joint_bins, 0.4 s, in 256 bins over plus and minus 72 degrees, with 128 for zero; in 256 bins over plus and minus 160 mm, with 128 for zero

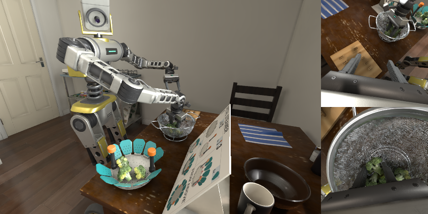R joints 62 9 -89 62 81 -65 -6, 464 24 45, -9 27 -96, 83 -51 -22, 42. L joints 9 69 -15 111 95 -60 -43, 420 277 203, 31 -57 -76, -87 -49 0, 76. Torso joints 464. Base. Camera 548 -780 484, -19 91 -37, 98 21 1

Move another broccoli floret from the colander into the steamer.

139 139 130 147 134 118 135 84 128 128 128 128 128 128 128 176 128 128 128 128
